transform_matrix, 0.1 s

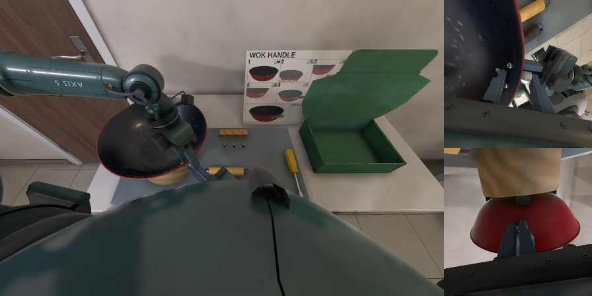R 300 145 942, 52 85 -6, -85 51 -13, 7. L 298 148 990, -16 -30 -94, -45 -83 34, 41. Base. Head 12 55. Camera 100 15 1364, 56 12 -82, 21 -98 0
right matrix: 0.081 -0.847 0.525 0.300 -0.124 0.514 0.849 0.145 -0.989 -0.134 -0.063 0.942; gripper: 0.007
left matrix: 0.881 -0.446 -0.159 0.298 -0.474 -0.828 -0.300 0.148 0.002 0.339 -0.941 0.990; gripper: 0.041
base: 0.000 0.000 0.000
head: 0.210 0.961

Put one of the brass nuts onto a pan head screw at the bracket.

right matrix: 0.080 -0.848 0.524 0.301 -0.124 0.513 0.849 0.149 -0.989 -0.133 -0.065 0.944; gripper: 0.000
left matrix: 0.880 -0.447 -0.159 0.298 -0.474 -0.827 -0.301 0.148 0.002 0.340 -0.940 0.990; gripper: 0.040
